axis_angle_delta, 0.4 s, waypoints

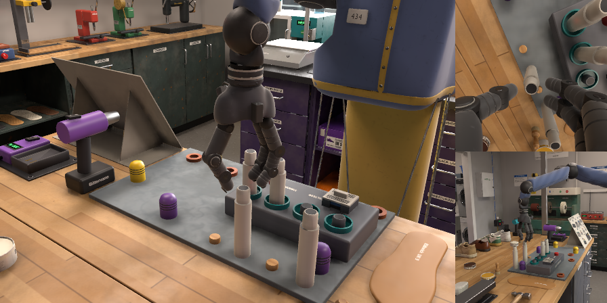R 860 48 1063, 0 0 -100, -91 42 0, 42, tips 0 -33 176, 15 31 178, -15 32 178. Base. Camera 1459 472 1428, -73 -56 -39, -61 79 0

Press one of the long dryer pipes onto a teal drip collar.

position: 0.0 0.1 -9.8; rotation: 0.73 -0.67 0.10 0.1; gripper: 4.1; thumb: 0.0 0.0 0.0; index: 0.0 0.0 0.0; middle: 0.0 0.0 -0.1
base: 0.0 0.0 0.0
